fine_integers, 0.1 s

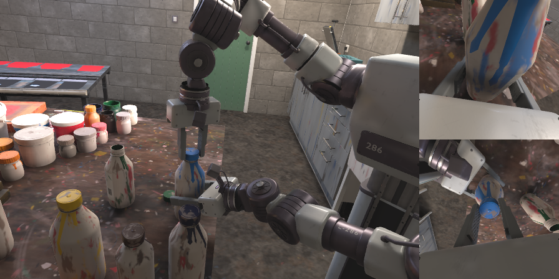R 457 -329 181, 0 0 -100, 97 -25 0, 37. L 461 -350 65, 31 -89 -34, -94 -33 1, 71. Camera 792 103 497, -60 -67 -44, -77 64 7
45667,-32938,18080,24842,19205,3,3666,46108,-35033,6458,17440,-12329,12163,7143

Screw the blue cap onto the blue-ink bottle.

45767,-32925,17981,29208,11776,-62,2484,46072,-35065,6472,17441,-12330,12232,5474
